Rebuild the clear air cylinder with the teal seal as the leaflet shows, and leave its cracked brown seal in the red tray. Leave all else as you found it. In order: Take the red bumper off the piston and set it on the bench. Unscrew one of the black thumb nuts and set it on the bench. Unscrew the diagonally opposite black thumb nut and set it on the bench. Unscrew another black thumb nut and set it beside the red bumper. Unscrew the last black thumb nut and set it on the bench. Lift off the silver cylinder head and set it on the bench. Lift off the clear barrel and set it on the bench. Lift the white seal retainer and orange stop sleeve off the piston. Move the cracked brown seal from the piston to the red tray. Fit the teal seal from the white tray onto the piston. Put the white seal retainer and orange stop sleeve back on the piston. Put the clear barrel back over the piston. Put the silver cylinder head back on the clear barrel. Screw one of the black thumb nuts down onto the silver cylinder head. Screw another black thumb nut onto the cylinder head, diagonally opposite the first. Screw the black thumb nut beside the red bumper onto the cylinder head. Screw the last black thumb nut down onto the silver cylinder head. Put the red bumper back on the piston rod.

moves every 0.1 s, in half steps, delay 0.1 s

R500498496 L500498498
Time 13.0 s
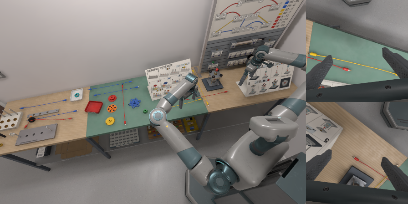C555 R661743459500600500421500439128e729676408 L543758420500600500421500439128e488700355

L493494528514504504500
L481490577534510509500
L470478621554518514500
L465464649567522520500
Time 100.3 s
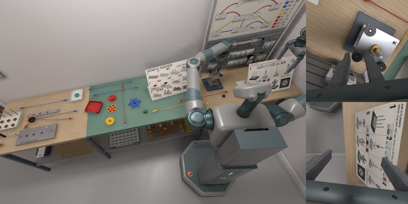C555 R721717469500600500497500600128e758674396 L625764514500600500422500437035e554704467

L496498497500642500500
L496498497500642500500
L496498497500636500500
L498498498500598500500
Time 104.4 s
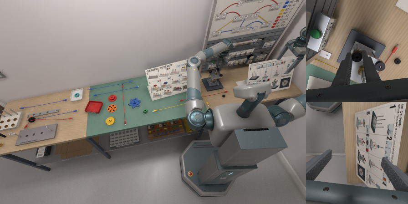C555 R721717469500600500497500600128e758674396 L625762514500600500572500430026e554701466

L543456415502556500500
L560484381502582500500
L569514365500598500500
L567550366498606500500
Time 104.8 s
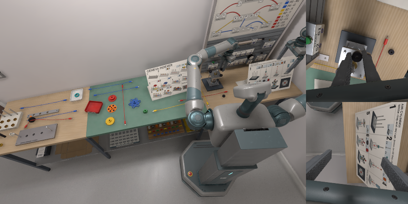C555 R721717469500600500497500600128e758674396 L631755503500600501552501414026e555696465

L564582374496608499500
L555606388498606500500
L551622398498604500500
L547626407498598500500
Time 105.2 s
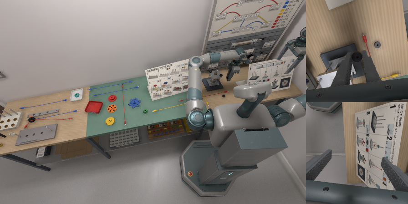C555 R721717469500600500497500600128e758674396 L642766483500600501494501400026e558702466

L541622416498590500500
L531608435500568500500
L521592457500546500500
L511578476500524498500
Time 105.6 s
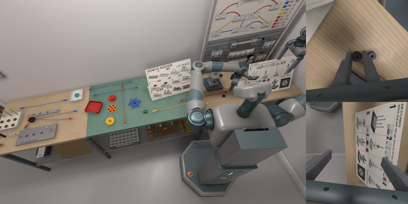C555 R721717469500600500497500600128e757674396 L649787469500600500445500416026e564715466

L502566488500512500500
L499544494
L498522498500502500512
hold
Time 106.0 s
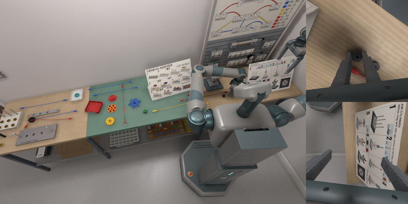C555 R721717469500600500497500600128e757673396 L651799466500600500436500423026e566722466

hold
hold
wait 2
L498474498
L496446501500504498500
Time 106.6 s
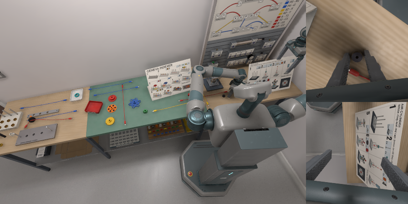C555 R721717469500600500497500600128e757673396 L651800466500600500436500423038e566723466

L484408517500530498500
L470384537500560500500
L457368553500592500500
L448364565500610500500
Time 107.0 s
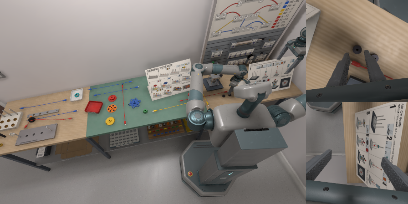C555 R721717469500600500497500600128e757673396 L649788469500600500426500433038e563716467

L443366570500618500500
L443370572500620502500
L440386578500620502500
L434406585502618500500
